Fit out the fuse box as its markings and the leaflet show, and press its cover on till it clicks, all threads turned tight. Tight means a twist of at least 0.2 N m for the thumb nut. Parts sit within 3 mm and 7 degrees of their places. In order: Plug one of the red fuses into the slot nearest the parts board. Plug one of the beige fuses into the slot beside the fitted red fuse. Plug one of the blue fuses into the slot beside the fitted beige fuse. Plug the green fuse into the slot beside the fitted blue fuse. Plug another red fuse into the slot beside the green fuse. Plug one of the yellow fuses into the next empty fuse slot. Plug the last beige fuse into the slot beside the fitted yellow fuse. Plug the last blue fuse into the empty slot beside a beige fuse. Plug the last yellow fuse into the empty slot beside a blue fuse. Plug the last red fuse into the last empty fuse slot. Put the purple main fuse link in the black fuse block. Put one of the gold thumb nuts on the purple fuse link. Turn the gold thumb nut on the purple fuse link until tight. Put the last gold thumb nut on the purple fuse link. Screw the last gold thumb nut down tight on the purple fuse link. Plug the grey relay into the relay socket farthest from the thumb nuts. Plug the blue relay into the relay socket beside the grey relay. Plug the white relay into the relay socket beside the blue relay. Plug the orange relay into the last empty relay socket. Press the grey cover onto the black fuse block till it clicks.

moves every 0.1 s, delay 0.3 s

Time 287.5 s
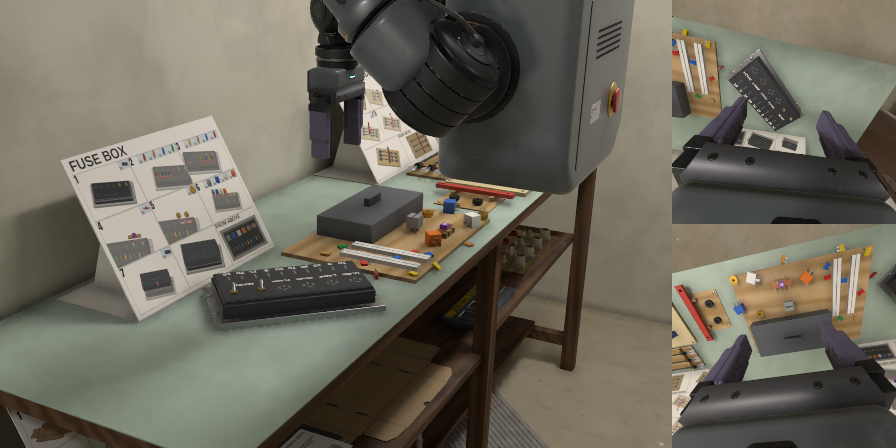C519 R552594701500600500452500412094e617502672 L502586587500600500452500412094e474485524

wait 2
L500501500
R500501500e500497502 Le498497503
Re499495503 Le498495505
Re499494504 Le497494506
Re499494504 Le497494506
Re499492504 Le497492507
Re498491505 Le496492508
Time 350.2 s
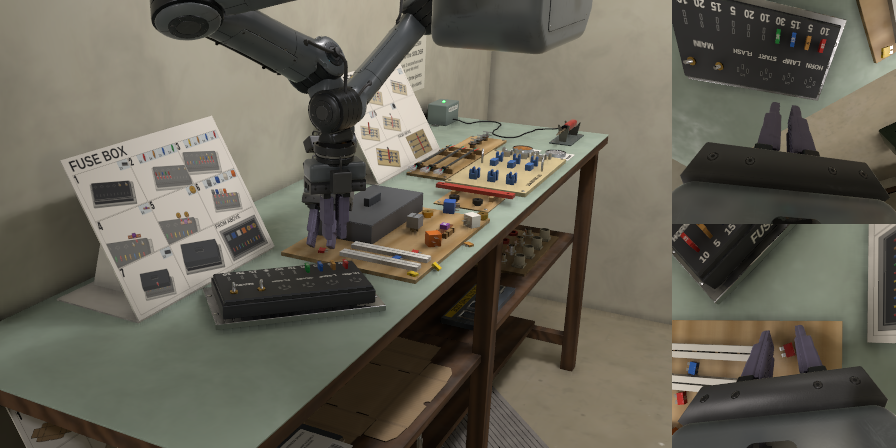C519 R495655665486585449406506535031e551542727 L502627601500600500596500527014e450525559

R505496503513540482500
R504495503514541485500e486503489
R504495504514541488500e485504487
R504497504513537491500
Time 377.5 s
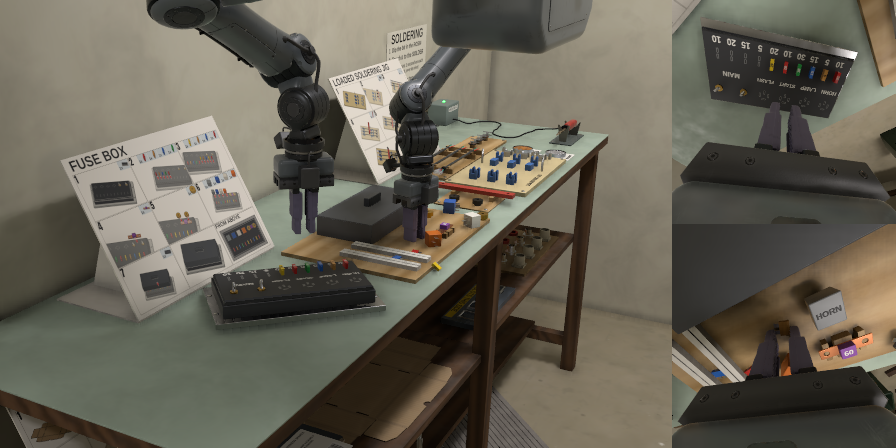C519 R544659687500600500569500572018e582545736 L488627608500600500596500528014e449521557

hold
R500496500500498500500
R500492500500495500500
R499490500500485501500
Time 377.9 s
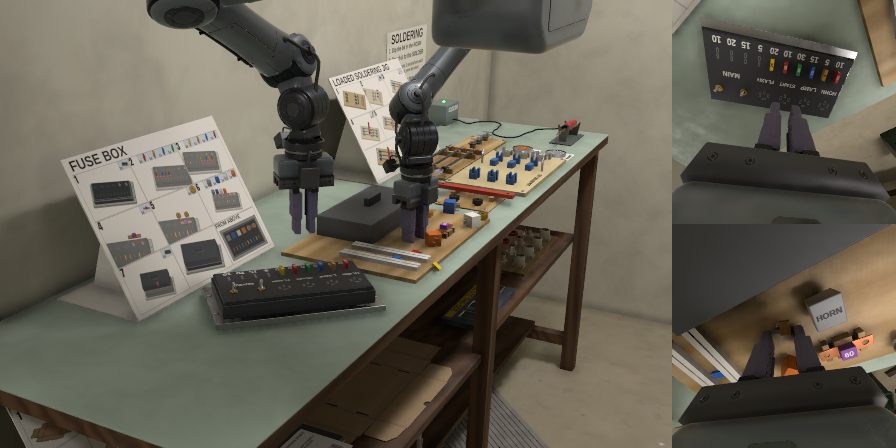C519 R544660687500600500569500572029e582545736 L488627608500600500596500528014e449521557

R497489500500473501500
R496489500501462500500e488489504
R495491500501454500497e484488503
R494492500500451500500
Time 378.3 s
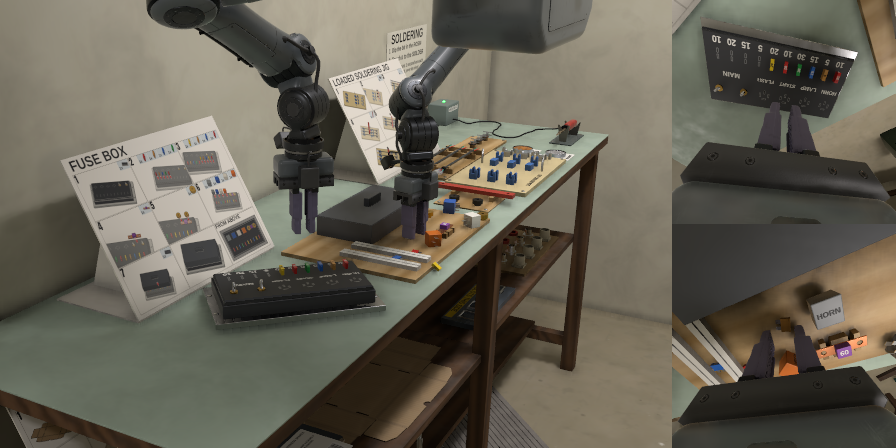C519 R544657687500600499560501580029e583544737 L488627608500600500596500528014e449521557

R495492501500451500500
R495493501500452500500
R495495500500455500500
R496499500500465500500
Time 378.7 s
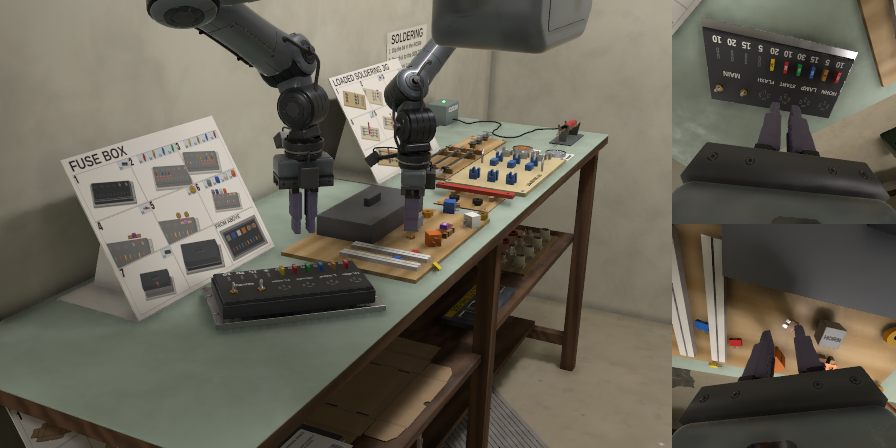C519 R541652687499600500490500599029e576538739 L488627608500600500596500528014e449521557

R498503500500477500500
R499505500500488500500
R500504500
hold
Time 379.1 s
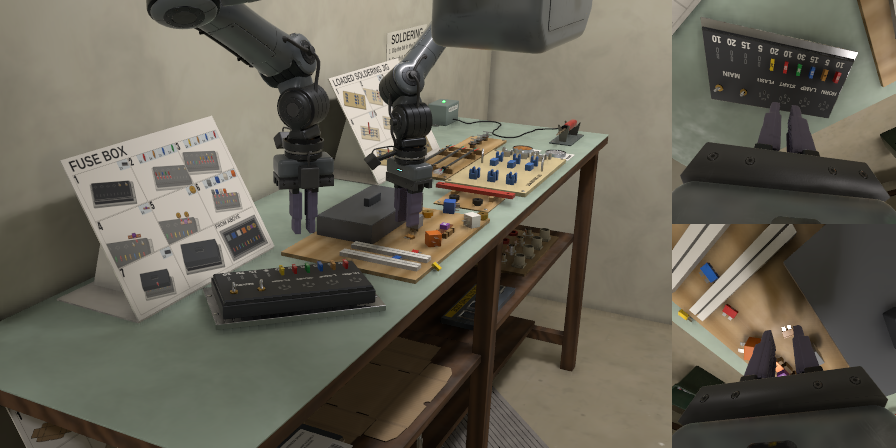C519 R540651687500600500436500577026e572535739 L488627608500600500596500528014e449521557

hold
hold
hold
R503494501499503499500
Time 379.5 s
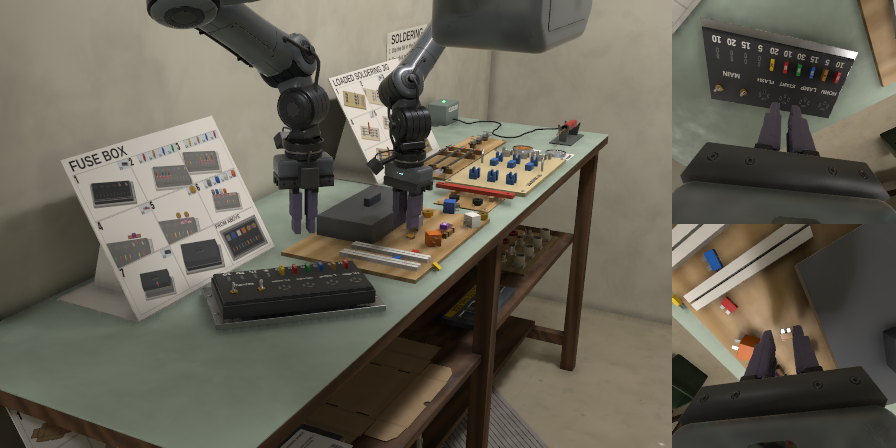C519 R540652687500600500431500572026e572536738 L488627608500600500596500528014e449521557

R508487504498508498500
R517483511495518496500
R526484516493528494500e536482512
R534490520492536491500e542484509
R538496522491541488500e545486506
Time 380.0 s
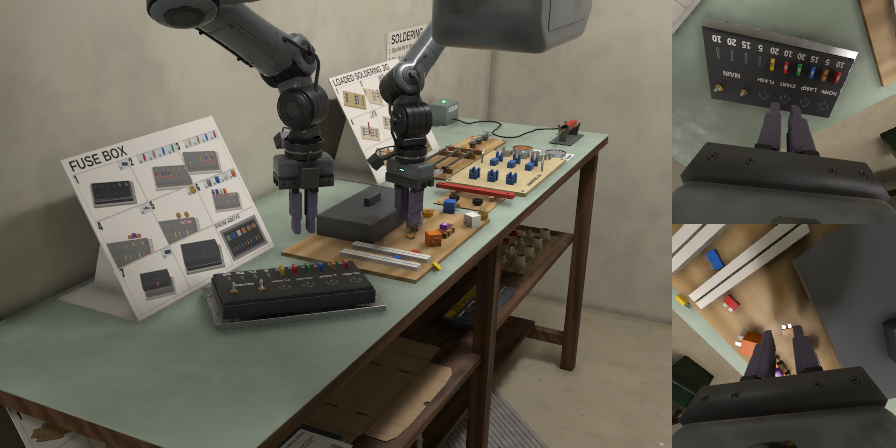C519 R541649688501600498435502576026e574534740 L488627608500600500596500528014e449521557

R541499523491543486500e543488502
R541499524492543484500e536488500
R541499524494543481500
R541499524495542479500 L500500500
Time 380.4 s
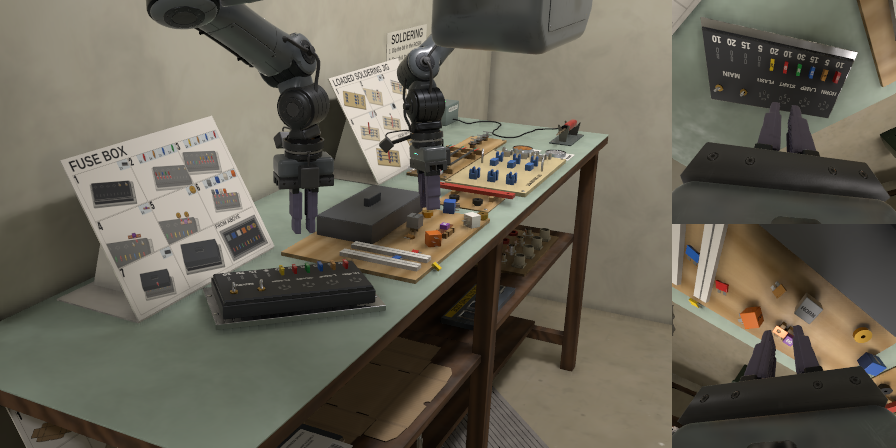C519 R557645698510598481491520598026e597526744 L488627608500600500596500528014e449521557

R541500523495540477500
R538502523496537477500
R531506519498530480500
R523510514499522484500
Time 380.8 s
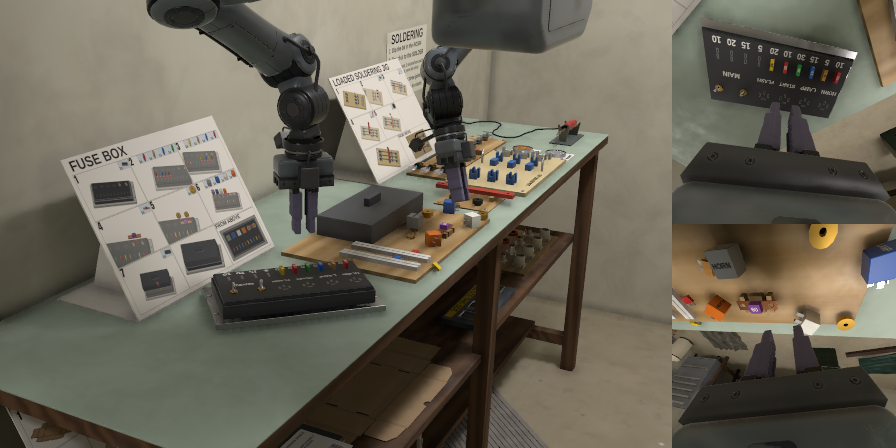C519 R573644707519592465551522583026e606523743 L488627608500600500596500528014e449521557

R513510507500512490500
R505508503500504496500
R501504501500501499500
hold
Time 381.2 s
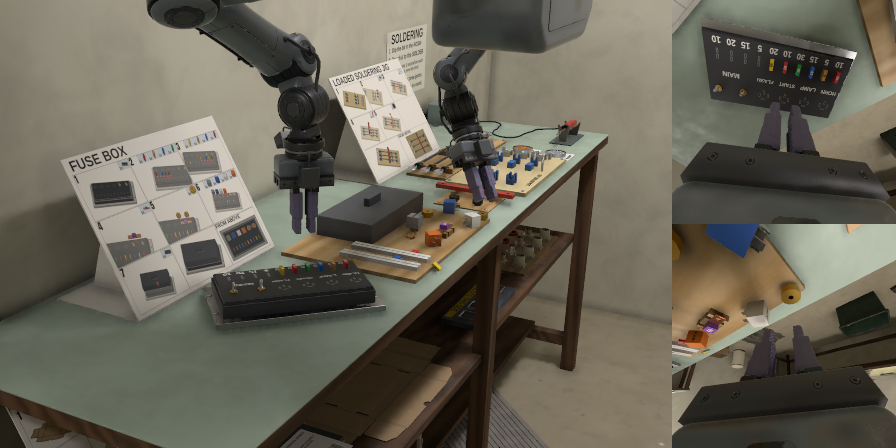C519 R588647716526583450588502548026e607525743 L488627608500600500596500528014e449521557

hold
R500496499500499501500
R498492498500497502500
R491490495501492506500
